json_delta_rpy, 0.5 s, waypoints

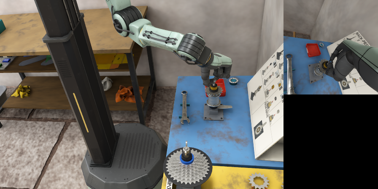R 547 -260 978, 4 3 -100, 70 71 5, 4, tips 23 39 128, 24 70 130, 8 55 75, -13 52 67. Base. Camera 491 -1179 1679, -20 76 -62, 98 14 -14

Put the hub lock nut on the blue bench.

{"arm": {"position": {"x": -2.8, "y": -38.2, "z": 16.0}, "rotation": {"roll": 0.1, "pitch": 0.1, "yaw": -20.5}, "grip": 0.00, "thumb": {"thumb_x": 0.0, "thumb_y": 2.0, "thumb_z": -1.0}, "index": {"index_x": 0.0, "index_y": -2.0, "index_z": -0.9}, "middle": {"middle_x": 0.0, "middle_y": -1.2, "middle_z": 3.2}, "ring": {"ring_x": 0.0, "ring_y": -1.0, "ring_z": 2.0}}, "base": {"forward": -0.2, "left": 0.0, "turn_left": 0.0}}
